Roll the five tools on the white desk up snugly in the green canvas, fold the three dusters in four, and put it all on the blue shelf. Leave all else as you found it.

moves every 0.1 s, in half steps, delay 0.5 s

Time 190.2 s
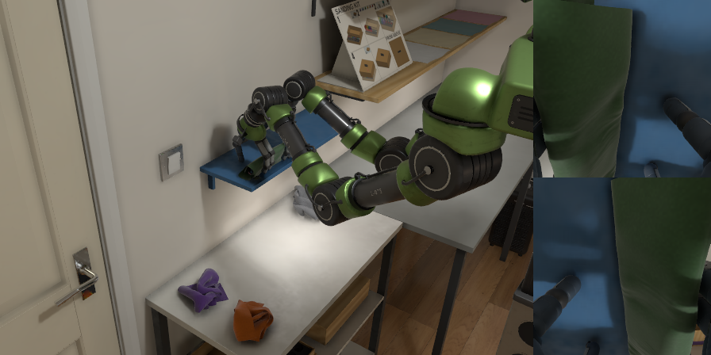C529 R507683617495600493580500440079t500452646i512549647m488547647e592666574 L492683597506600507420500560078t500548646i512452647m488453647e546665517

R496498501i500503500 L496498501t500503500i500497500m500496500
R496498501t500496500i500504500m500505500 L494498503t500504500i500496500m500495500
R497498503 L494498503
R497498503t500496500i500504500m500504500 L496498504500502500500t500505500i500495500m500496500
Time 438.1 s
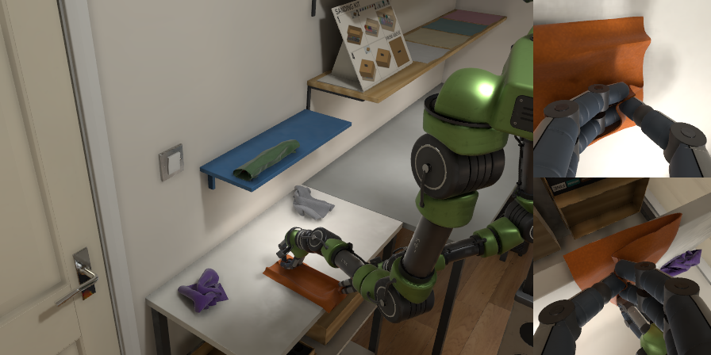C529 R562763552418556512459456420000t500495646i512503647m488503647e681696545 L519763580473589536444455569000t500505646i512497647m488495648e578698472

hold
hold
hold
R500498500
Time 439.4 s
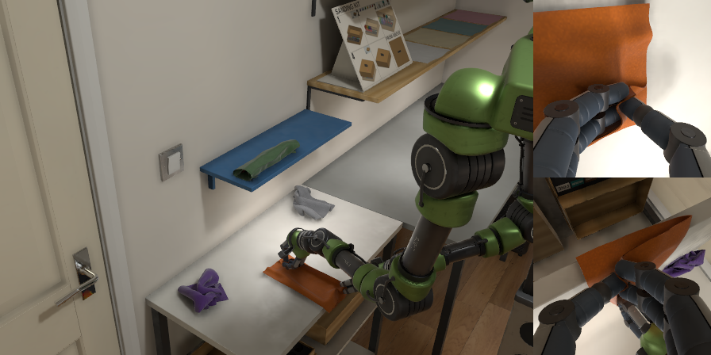C529 R563764553418556512459456420000t500495646i512503647m488503647e682696545 L519764581473589536445455570000t500505646i512497647m488495648e578698473

R508494503i500516500m500515500 L494492514t500513500i500487500m500488499
R507494502t500492500i500508500m500508500 L496494513t500512500i500488500m500488500
R507494502t500499500 L497496508t500510500i500490500
R506496503m500499500 L498496507t500505500
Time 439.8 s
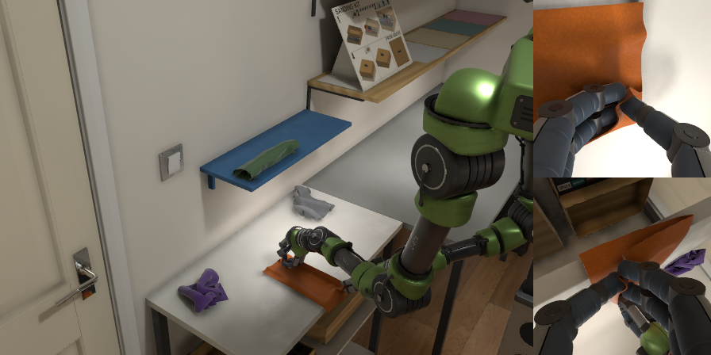C529 R564764554418556512459456420000t500491645i512507646m488507646e683696544 L518763583473589536445455570000t500508645i512492647m488492647e577698475

R506496503 Li500498500m500498500
hold
hold
hold
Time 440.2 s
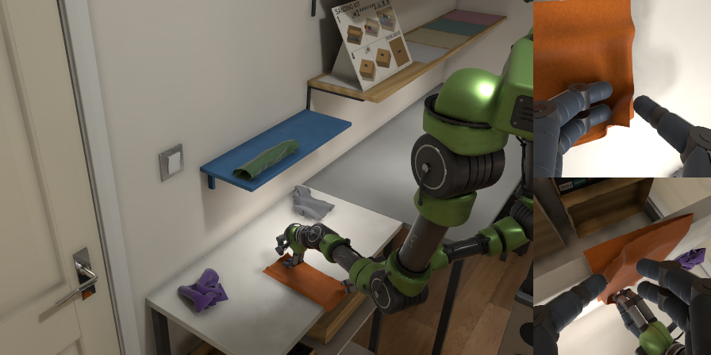C529 R565763554418556512459456420027t500477645i512521646m488521646e684696544 L517762585473589536445455570027t500523645i512479647m488479646e576697477

hold
hold
hold
R507494499506498497500m500501500 L504488496504500499500t500501500i500499500m500499500
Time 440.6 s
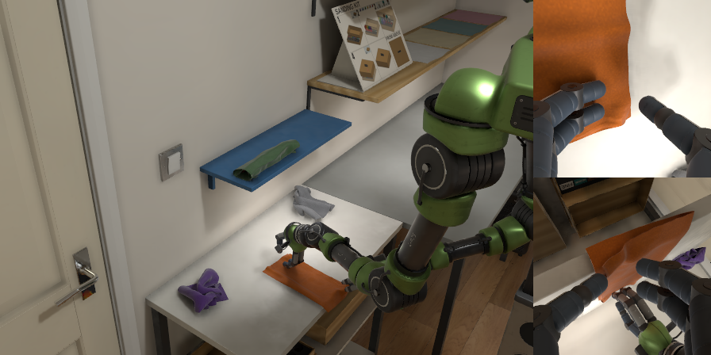C529 R565763555418556512459456420025t500478645i512521646m488520646e685695544 L517762586473589536445455570030t500524645i512477647m488477646e576697477

R513488499511494495500t500498500i500502500m500502500 L507476493510500496500t500502500i500498500m500498500
R517484500520490489500 L510464487514500492500
R520480500527486488500t500497500i500503500m500503500 L513458482520500489500t500503500i500498500m500498500
R520482500530484485500 L516460473519500490500t500502500i500498500
R520484500533482485500t500498500i500502500m500503500 L522464465517498492500t500502500i500498500m500498500
R517486500533480482500 L525470457513496496500
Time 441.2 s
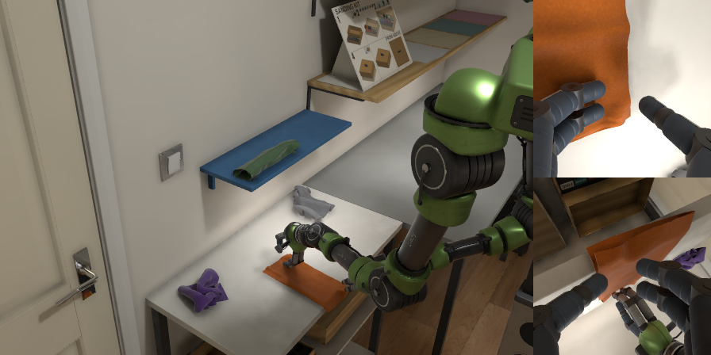C529 R566762555418556512459457419025t500478645i512521646m488520646e685695545 L517761586473589537444455570031t500524645i512477647m488477646e576697476

R516490499533480482500t500498500i500502500m500503500 L529478450510496499500t500501500i500498500m500498500
R513492499531480484500 L532482444508496500500t500501500
R511494497531478484500t500497500i500503500m500502500 L534486440508496500500t500502500i500498500m500498500
R510494499531478484500 L535488438508496500500i500499500
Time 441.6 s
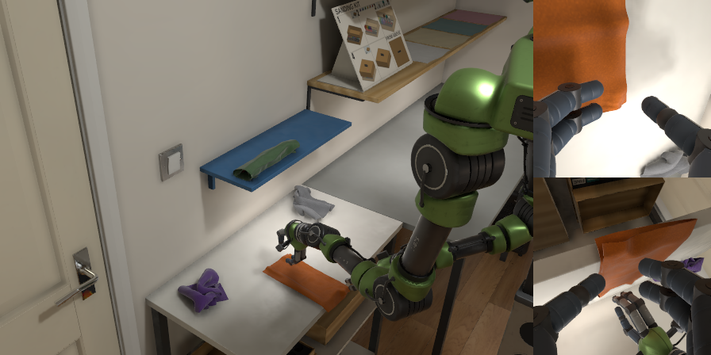C529 R569760555421560514462471412031t500476645i512523646m488523646e687694546 L519755583478587545442451565036t500527646i512475647m488475647e579699469

R510494499533478485500t500497500i500503500m500502500 L535488438508494500500i500499500
R511494497533480485500 L535488438507494502500t500501500i500499500m500499500
R513494499533480485500t500498500i500502500m500503500 L534488437507494502500t500501500i500498500m500499500
R511494497531480484500 L534488437507496502500t500501500
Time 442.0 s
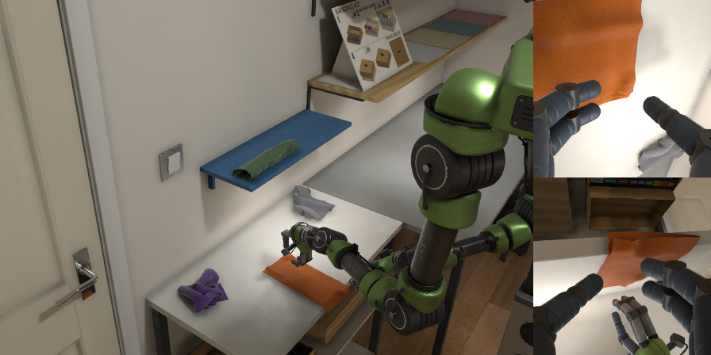C529 R571759555425564517471491405035t500474645i512525646m488526646e688694548 L524752576478584549440448561039t500528646i512473647m488473647e584700459

R510494499533480482500t500498500i500502500m500503500 L534490437507496502500t500502500i500498500m500498500
R509494497533480482500 L534492440507496502500
R506496497533480482500t500498500i500502500 L535494441507496502500
R501498496531480481500 L536498445507496502500m500499500
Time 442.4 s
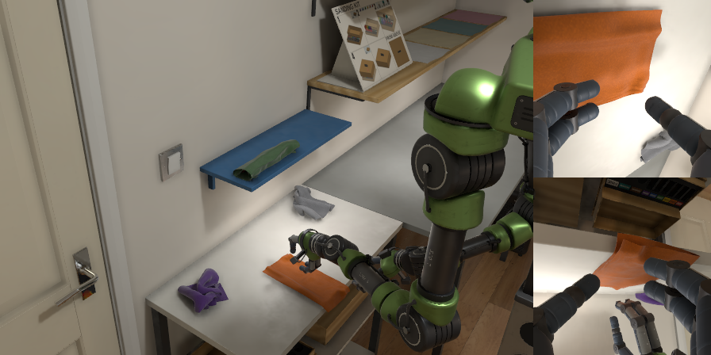C529 R573758555429567519482509402040t500471645i512528646m488528646e688694550 L529750567476582552439446557042t500530646i512472647m488471647e589699449

R497498494531482481500m500501500 L536504448506496503500t500501500i500499500m500499500
R494500494530482479500i500501500 L536510451506496503500
R492500494531484478500t500499500i500501500m500501500 L536512454506496503500t500501500i500499500m500499500
R490502493531484478500 L537514455506496503500i500499500m500499500
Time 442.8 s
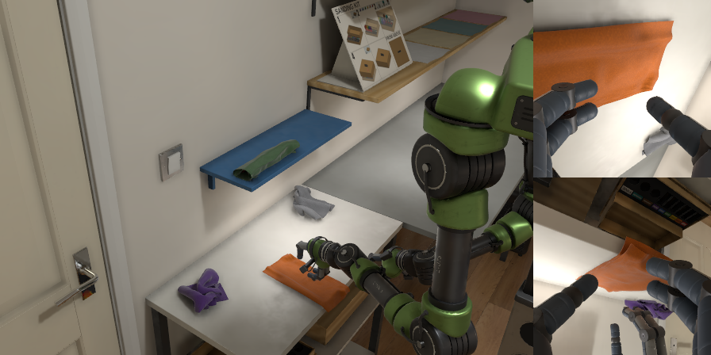C529 R575757555433570524495528404044t500469645i512530646m488530646e688694552 L534748557474580554438443554045t500531646i512470647m488470647e593698438

R489502491531484478500t500499500i500501500m500501500 L537514455506496506500t500501500i500499500m500499500
R489502491531484478500 L539514457506496506500i500499500m500499500
R489502491531484478500t500499500i500501500m500501500 L539516457506496506500t500501500i500499500m500499500
R490504493531484478500i500501500m500501500 L539518457506496506500t500501500i500499500m500499500
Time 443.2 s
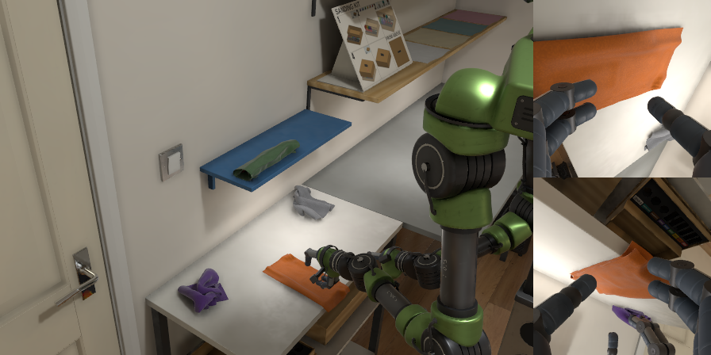C529 R574757555438573529508543410046t500468645i512531646m488531646e685695552 L540749549472578556437441550046t500532646i512469647m488469647e595695429

R489508494530484479500 L537522458504496504500
R492512497524486482500 L535530461504498504500
R494516500519488485500 L529538467504498501500
R496520501 L525544471
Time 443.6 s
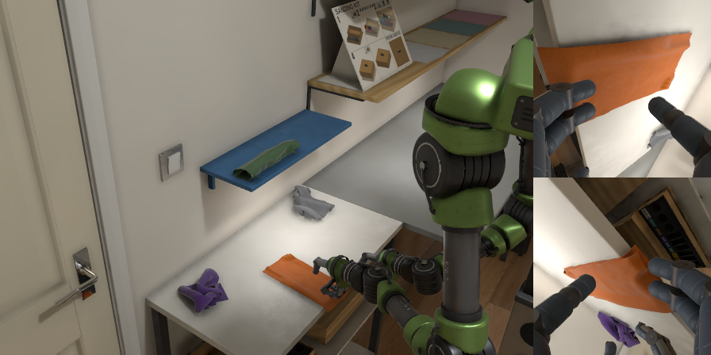C529 R573758554444574537521556420047t500467645i512532646m488532646e681696552 L546751543468575558438438547048t500533646i512468647m488468647e593693422

R499522504 L520544478
R499516504 L514532486
R500510503
L503508497
